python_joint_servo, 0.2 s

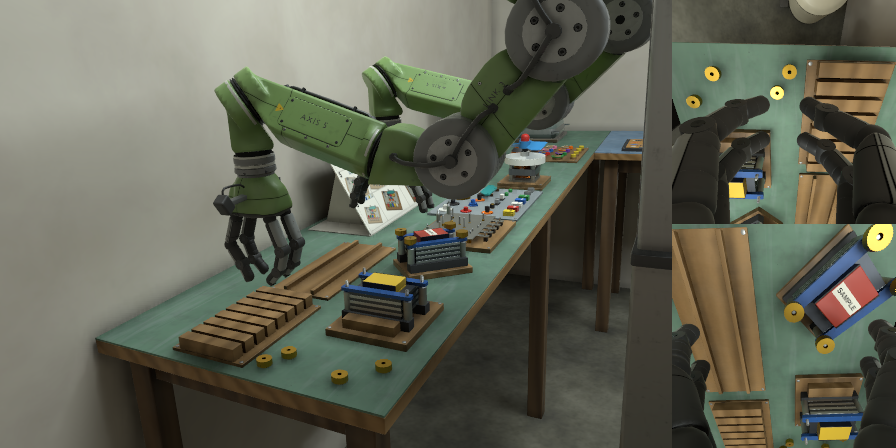R joints 0 -33 66 72 131 133 -49, 421 -204 147, -1 1 -100, -100 0 1, 126, tips 18 -80 143, 18 80 143, -18 80 143, -18 -80 143. L joints 5 -23 50 84 57 -143 -129, 425 224 153, -1 0 -100, 100 0 -1, 25, tips 18 21 147, 18 -21 147, -18 -21 147, -18 21 147. Torso joints 835. Base. Camera -108 884 464, 50 -82 -28, -86 -50 -7
right.servo_j([0.000, -0.569, 1.146, 1.254, 2.286, 2.319, -0.857])
right.gripper.move(0.126)
right.move_thumb(0.018, -0.080, 0.143)
right.move_index(0.018, 0.080, 0.143)
right.move_middle(-0.018, 0.080, 0.143)
right.move_ring(-0.018, -0.080, 0.143)
left.servo_j([0.095, -0.399, 0.869, 1.458, 0.989, -2.504, -2.248])
left.gripper.move(0.025)
left.move_thumb(0.018, 0.021, 0.147)
left.move_index(0.018, -0.021, 0.147)
left.move_middle(-0.018, -0.021, 0.147)
left.move_ring(-0.018, 0.021, 0.147)
torso.move(0.835)
base.move(0.000, 0.000, 0.000)

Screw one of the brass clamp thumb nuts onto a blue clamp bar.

right.servo_j([-0.004, -0.574, 1.148, 1.259, 2.285, 2.320, -0.854])
right.move_index(0.018, 0.080, 0.144)
right.move_middle(-0.018, 0.079, 0.144)
right.move_ring(-0.018, -0.079, 0.144)
left.servo_j([0.099, -0.403, 0.869, 1.462, 0.991, -2.504, -2.251])
base.move(-0.017, 0.022, 0.000)
